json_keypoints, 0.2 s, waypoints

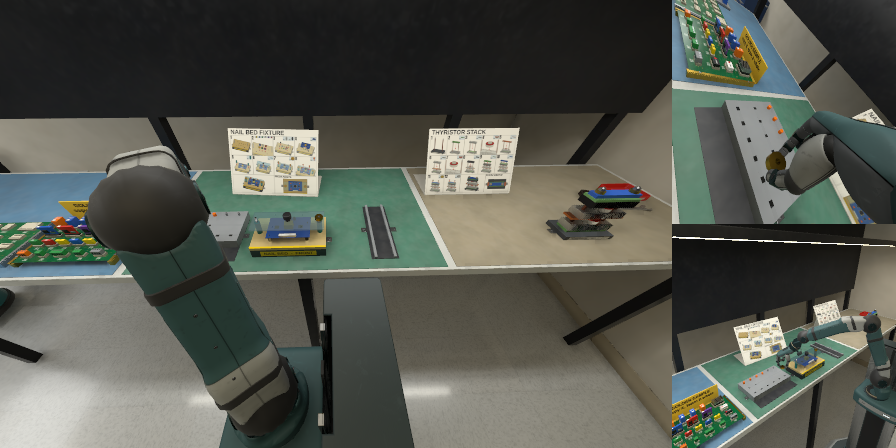R 387 -468 168, 1 0 -100, 55 -84 1, 13, tips 15 27 124, 15 64 125, 7 45 62. Base. Head -92 43. Camera -62 90 648, -2 -73 -68, -100 3 0
{"arm": {"points": [386.0, -467.7, 288.0, 378.0, -454.3, 167.9, 395.9, -481.8, 168.1], "thumb": [15.4, 26.8, 124.0], "index": [15.0, 64.3, 125.4], "middle": [6.8, 44.9, 62.4]}, "base": [0.0, 0.0, 0.000], "head": [-1.599, 0.752]}

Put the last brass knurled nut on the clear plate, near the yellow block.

{"arm": {"points": [237.4, -503.0, 285.6, 233.9, -493.7, 165.6, 240.1, -512.7, 165.6], "thumb": [16.2, 42.1, 120.1], "index": [17.3, 49.3, 121.2], "middle": [6.8, 44.9, 62.8]}, "base": [-0.1, 0.0, 0.000], "head": [-1.594, 0.750]}
